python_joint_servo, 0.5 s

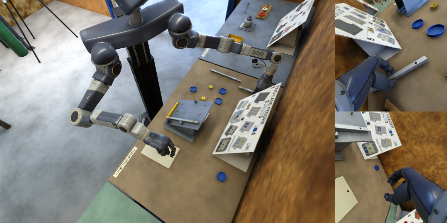R joints 57 65 -79 103 60 -47 -20, 569 -144 182, 50 0 -87, 51 81 29, 31, tips 15 24 125, 24 70 126, 6 69 126, -10 41 66, -22 39 60. L joints 71 68 -65 30 94 -90 -102, 437 567 24, 0 0 -100, -55 83 0, 7, tips 15 -35 124, 24 -57 126, 7 -57 125, -10 -41 57, -21 -40 52. Torso joints 619. Base. Camera 859 -201 1008, -51 17 -84, 46 88 -10
right.servo_j([0.995, 1.136, -1.383, 1.804, 1.044, -0.814, -0.341])
right.gripper.move(0.031)
right.move_thumb(0.015, 0.024, 0.125)
right.move_index(0.024, 0.070, 0.126)
right.move_middle(0.006, 0.069, 0.126)
right.move_ring(-0.010, 0.041, 0.066)
right.move_little(-0.022, 0.039, 0.060)
left.servo_j([1.231, 1.189, -1.133, 0.523, 1.648, -1.569, -1.784])
left.gripper.move(0.007)
left.move_thumb(0.015, -0.035, 0.124)
left.move_index(0.024, -0.057, 0.126)
left.move_middle(0.007, -0.057, 0.125)
left.move_ring(-0.010, -0.041, 0.057)
left.move_little(-0.021, -0.040, 0.052)
torso.move(0.619)
base.move(0.000, 0.000, 0.000)

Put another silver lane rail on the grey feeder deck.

right.gripper.move(0.030)
right.move_thumb(0.015, 0.023, 0.125)
right.move_ring(-0.010, 0.041, 0.065)
right.move_little(-0.021, 0.039, 0.060)
left.servo_j([1.371, 1.274, -1.120, 0.870, 1.721, -1.690, -1.538])
left.gripper.move(0.000)
left.move_thumb(0.017, -0.052, 0.118)
left.move_index(0.022, -0.048, 0.123)
left.move_middle(0.006, -0.051, 0.122)
left.move_ring(-0.010, -0.042, 0.057)
left.move_little(-0.021, -0.041, 0.051)
